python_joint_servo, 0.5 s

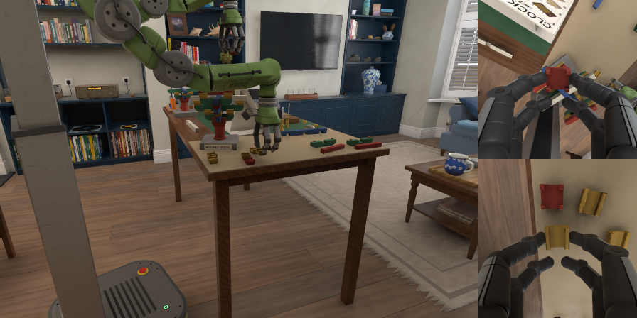R joints 12 1 34 58 143 114 57, 509 -286 866, 0 0 -100, 27 96 0, 26, tips 18 -20 146, 18 21 146, -18 12 144, -18 -13 144. L joints -17 33 71 10 118 151 -124, 600 36 1201, 0 0 -100, 20 -98 0, 26, tips 18 21 147, 18 -21 147, -18 -15 146, -18 15 145. Torso joints 839. Base. Camera -142 -981 1158, 57 75 -33, 79 -61 -1
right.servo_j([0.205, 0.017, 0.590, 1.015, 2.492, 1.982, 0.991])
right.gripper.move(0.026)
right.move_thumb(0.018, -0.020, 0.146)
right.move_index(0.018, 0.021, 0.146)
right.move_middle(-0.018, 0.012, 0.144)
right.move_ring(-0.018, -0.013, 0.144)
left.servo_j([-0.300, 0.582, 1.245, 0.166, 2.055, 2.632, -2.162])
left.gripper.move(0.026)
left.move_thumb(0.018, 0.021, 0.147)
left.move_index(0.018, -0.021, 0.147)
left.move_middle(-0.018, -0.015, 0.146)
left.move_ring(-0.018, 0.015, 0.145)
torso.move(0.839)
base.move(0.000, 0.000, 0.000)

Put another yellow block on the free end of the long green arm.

right.servo_j([0.116, 0.030, 0.854, 1.027, 2.185, 2.465, 1.090])
right.gripper.move(0.011)
right.move_thumb(0.018, -0.014, 0.144)
right.move_index(0.018, 0.013, 0.144)
right.move_middle(-0.018, 0.014, 0.144)
right.move_ring(-0.018, -0.015, 0.145)
left.servo_j([-0.299, 0.584, 1.241, 0.166, 2.056, 2.631, -2.162])
left.gripper.move(0.011)
left.move_thumb(0.018, 0.018, 0.146)
left.move_index(0.018, -0.015, 0.146)
left.move_middle(-0.018, -0.017, 0.145)
left.move_ring(-0.018, 0.016, 0.146)
